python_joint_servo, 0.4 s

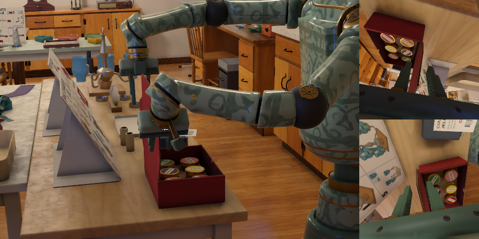R joints 98 11 -101 49 136 -95 -33, 611 -90 218, -2 17 -99, -99 -13 0, 31. L joints 59 43 -42 71 128 -101 -37, 565 263 189, 8 -65 -76, 99 13 0, 30. Torso joints 363. Base. Camera 587 1633 630, -5 -96 -27, -100 6 -3
right.servo_j([1.713, 0.196, -1.758, 0.852, 2.366, -1.653, -0.580])
right.gripper.move(0.031)
left.servo_j([1.032, 0.755, -0.736, 1.231, 2.227, -1.757, -0.646])
left.gripper.move(0.030)
torso.move(0.363)
base.move(0.000, 0.000, 0.000)

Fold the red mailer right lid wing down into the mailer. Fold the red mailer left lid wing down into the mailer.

right.servo_j([1.711, 0.192, -1.758, 0.843, 2.367, -1.655, -0.584])
right.gripper.move(0.000)
left.servo_j([1.035, 0.753, -0.736, 1.226, 2.227, -1.759, -0.648])
left.gripper.move(0.000)
